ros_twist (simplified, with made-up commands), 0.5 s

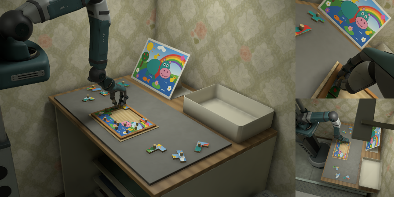R 504 110 42, 5 5 -100, 99 16 6, 9, tips 15 34 125, 21 57 126, 4 59 125. Camera -152 -1271 850, 46 77 -45, 86 -50 2

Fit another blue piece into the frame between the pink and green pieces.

twist: {linear: {x: -0.007, y: -0.120, z: 0.047}, angular: {x: -0.02, y: 0.00, z: -0.24}}
gripper: {position: 0.027}
thumb: {thumb_x: 0.000, thumb_y: -0.010, thumb_z: 0.000}
index: {index_x: 0.000, index_y: 0.016, index_z: 0.000}
middle: {middle_x: 0.000, middle_y: 0.012, middle_z: -0.002}
